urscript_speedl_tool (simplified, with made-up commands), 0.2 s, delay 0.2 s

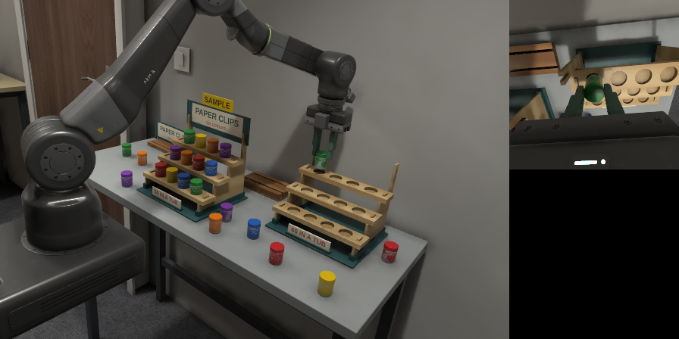R 213 349 996, 0 100 0, 78 0 -63, 32. Base. Camera 1358, 3 38 92, 100 -9 0

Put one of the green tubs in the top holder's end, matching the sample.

speedl(in_tool([-0.004, -0.001, 0.020, 0.00, 0.00, 0.00]), a=5)
rq_move(189)
set_base([0.000, 0.000, 0.00])
